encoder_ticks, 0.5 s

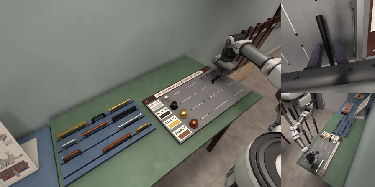R joints 84 88 -88 63 -92 90 -112, 638 -519 53, 2 0 -100, 100 0 2, 27. Torso joints 619. Base. Camera 310 203 613, 63 -32 -71, -53 -85 -8
3007,3055,1047,2764,1003,3069,778,27,619,0,0,2048

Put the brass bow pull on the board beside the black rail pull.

3053,3086,1067,2916,1029,3102,885,30,619,0,0,2048
